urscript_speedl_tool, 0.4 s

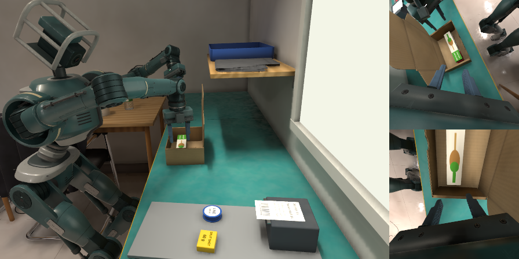R -76 423 997, 2 100 -3, 96 -1 27, 56. L -98 297 1274, 9 82 -57, -72 45 53, 40. Base. Camera 539, -1 36 93, 100 4 0

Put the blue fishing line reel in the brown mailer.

speedl(in_tool([-0.217, -0.058, 0.012, -0.02, -0.06, -0.56]), a=5) # right
rq_move(117) # right
speedl(in_tool([0.000, 0.000, 0.000, 0.00, 0.00, 0.00]), a=5) # left
rq_move(162) # left
set_base([0.000, 0.000, 0.000])
